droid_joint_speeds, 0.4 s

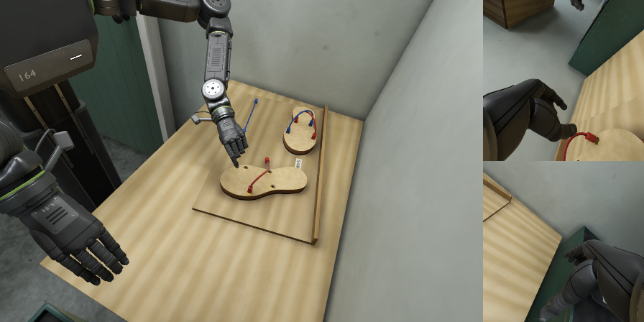R joints 91 62 -94 119 -124 69 -115, 522 -224 246, 0 0 -100, 100 0 0, 81, tips 13 -10 103, 18 89 104, 3 90 105, -11 90 102, -24 88 86. L joints 77 55 -111 108 153 23 -88, 558 134 142, 53 -17 -83, -56 66 -49, 16, tips 12 -19 104, 13 -60 105, 5 -36 62, -8 -34 55, -18 -33 50. Torso joints 779. Base. Camera 774 -258 638, -30 60 -74, 85 52 7

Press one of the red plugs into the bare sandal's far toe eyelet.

[0.00, 0.00, 0.00, 0.00, 0.00, 0.00, 0.00, 0.00, 0.000, 0.000, 0.000, 0.000, 0.000, 0.000, 0.000, 0.000, 0.000, 0.000, 0.000, 0.000, 0.000, 0.000, 0.000, 0.53, -0.13, -0.49, -0.32, 0.31, -0.51, 1.09, 0.80, 0.000, 0.000, 0.000, 0.000, 0.000, 0.000, 0.000, 0.000, 0.000, 0.000, 0.000, 0.000, 0.000, 0.000, 0.000, 0.002, 0.000, 0.000, 0.000]
